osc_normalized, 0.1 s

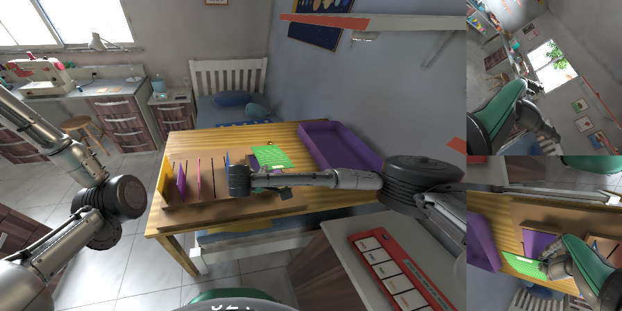R 465 -127 145, 87 -47 -14, -16 1 -99, 0, tips 15 40 124, 24 50 125, 6 52 125, -10 43 56, -22 42 51. L 508 376 635, 96 -23 17, -23 -97 0, 96, tips 15 12 123, 21 -106 124, 4 -106 125, -13 -107 122, -28 -104 102. Base. Head -2 41. Camera 104 -2 556, 73 -2 -69, -3 -100 0

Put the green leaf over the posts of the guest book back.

[0.004, -0.003, -0.006, -0.014, 0.006, -0.008, 1.00, 0.000, 0.000, 0.000, 0.000, 0.000, 0.000, 0.000, 0.000, 0.000, 0.000, 0.000, 0.000, 0.000, 0.000, 0.000, 0.000, 0.000, 0.000, 0.000, 0.000, 0.000, -1.00, 0.000, 0.000, 0.000, 0.000, 0.000, 0.000, 0.000, 0.000, 0.000, 0.000, 0.000, 0.000, 0.000, 0.000, 0.000, 0.000, 0.000, 0.000, 0.000, 0.000]
